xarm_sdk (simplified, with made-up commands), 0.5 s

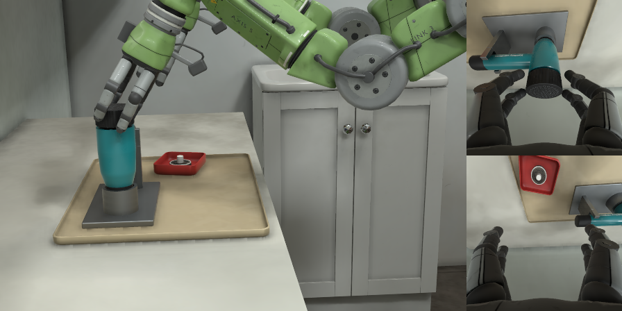R 579 -231 205, 44 -2 -90, 3 100 0, 126, tips 18 -75 147, 18 74 146, -18 74 147, -18 -74 146. L 625 17 173, 49 -4 -87, 8 100 0, 63, tips 19 40 147, 18 -40 146, -18 -40 147, -18 40 146. Base. Camera 492 1083 384, -4 -96 -26, -100 5 -2
right.set_servo_cartesian([579.1, -231.1, 204.6, -179.8, 26.0, 178.2])
right.set_gripper_position(850)
right.move_thumb(18.4, -74.6, 146.6)
right.move_index(18.4, 73.9, 146.5)
right.move_middle(-18.4, 74.3, 146.5)
right.move_ring(-18.4, -74.4, 146.5)
left.set_servo_cartesian([625.0, 17.1, 173.2, -180.0, 29.7, 175.3])
left.set_gripper_position(428)
left.move_thumb(19.0, 40.0, 146.8)
left.move_index(18.4, -39.5, 146.0)
left.move_middle(-18.4, -39.7, 146.6)
left.move_ring(-18.4, 39.9, 146.4)
base.move(0.0, 0.0, 0.0)

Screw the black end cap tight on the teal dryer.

right.set_servo_cartesian([579.7, -231.6, 204.2, -179.9, 26.0, 178.2])
right.move_thumb(18.4, -73.7, 146.4)
right.move_index(18.4, 73.8, 146.5)
right.move_middle(-18.4, 74.2, 147.0)
right.move_ring(-18.4, -73.5, 146.1)
left.set_servo_cartesian([626.7, 13.8, 172.5, -180.5, 29.9, 234.0])
left.set_gripper_position(400)
left.move_thumb(18.0, 36.9, 146.9)
left.move_index(18.4, -36.5, 147.0)
left.move_middle(-18.4, -36.7, 146.6)
left.move_ring(-18.4, 36.9, 146.4)
base.move(0.1, 0.0, 0.0)
